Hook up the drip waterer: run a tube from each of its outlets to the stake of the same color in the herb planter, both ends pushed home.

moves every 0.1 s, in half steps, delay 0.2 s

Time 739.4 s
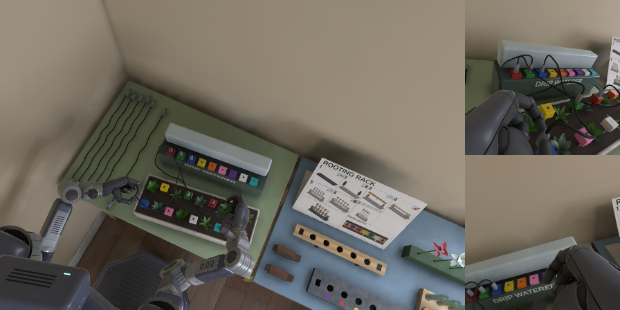C569 R515795316445563554570500571012t517528606i517566608m507544574r490541566l478539560e477822258 L438828328569561461453498412002t518466607i521444609m506454562r490457555l478458551e357825260

L513514491
L504514494
L500512496
L498508498
L498506500
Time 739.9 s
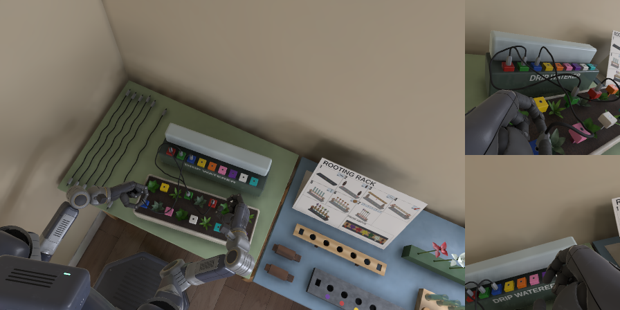C569 R515795316445563554570500571012t517528606i517566608m507544574r490541566l478539560e477822258 L443833325569561461453497412002t518466607i521444609m506454562r490457555l478458551e354824260

Lt503486493i500512492m500501500
L500504498t502484492i500514491
Lt503482490i502516490
Lt502480488i504518488
Lt502477485i505520485
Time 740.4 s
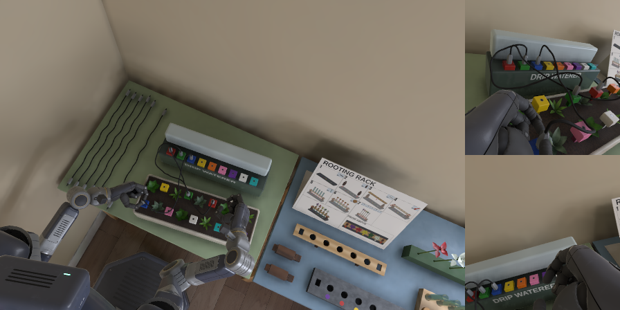C569 R515795316445563554570500571012t517528606i517566608m507544574r490541566l478539560e477822257 L443834325569561461453497412002t519466607i518443608m506455562r490457555l478458551e353824259

L498506496t502476485i505521485
L498508496500498502500
L500510496499494510500
L502512496497492514500
L498514496494500499500e492498503
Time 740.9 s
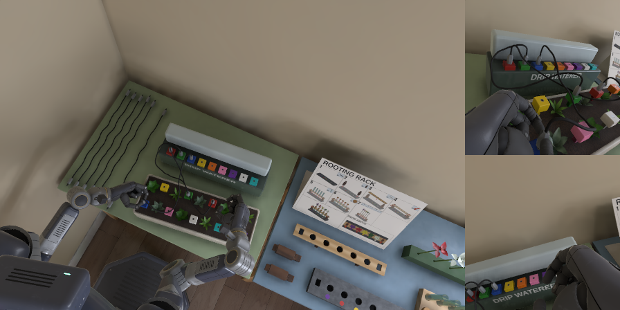C569 R515795316445563554570500571012t517528606i517566608m507544574r490541566l478539560e477822257 L443835325569561462454498411002t520466607i518443608m506455562r490457555l478458551e353824259

L494516496493508483500
L496512496503512494500
R498498498 L499506494513512511500
L499504494508504501500
L494508496497494484500t498477485i505522483
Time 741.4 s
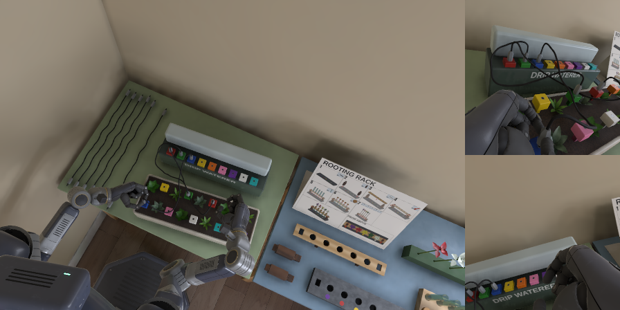C569 R515795316445563554570500571012t517528606i517566608m507544574r490541566l478539560e477822257 L443836325569560460452497412002t522465607i518443609m506455562r490457555l478458551e353824260

L494508497495492492500
L498506498495496508500
L500506498497500512500
hold
hold
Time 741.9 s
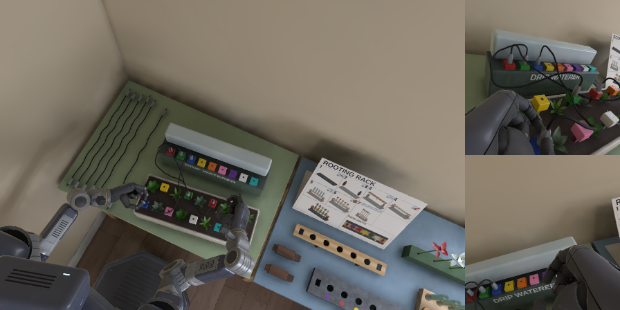C569 R515795316445563554570500571012t517528606i517566608m507544574r490541566l478539560e477822257 L443836325571560462453499412002t522465607i519443609m506455562r490457555l478458551e351823259

hold
L499508494499494510500
L497510494497490514500
L494512496494500499500
L492512497493510483500
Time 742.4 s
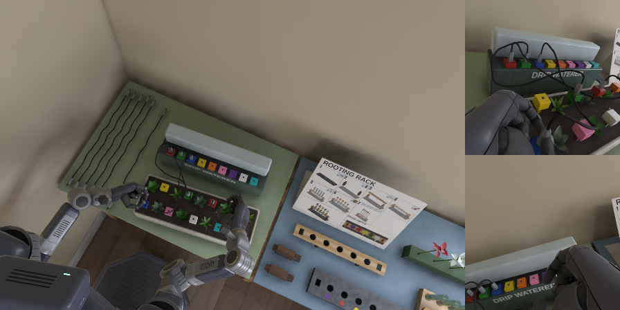C569 R515795316445563554570500571012t517528606i517566608m507544574r490541566l478539560e477822257 L443836325568563463455496411002t522465607i519443609m506455562r490457555l478458551e352824260

L494510496504512494500e497500506
L499508494513512511500e501502512
L498508496508504501500t497478485
L494508497497494484500
L492508497493492491500
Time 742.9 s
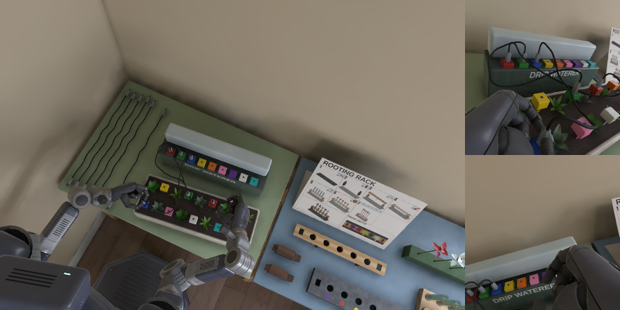C569 R515795316445563554570500571012t517528606i517566608m507544574r490541566l478539560e477822258 L443836325567563460450499413002t521465607i519442609m506455562r490457555l478458551e352824261

L496508498495496510500
hold
L498508496499500506500
L498508496
hold
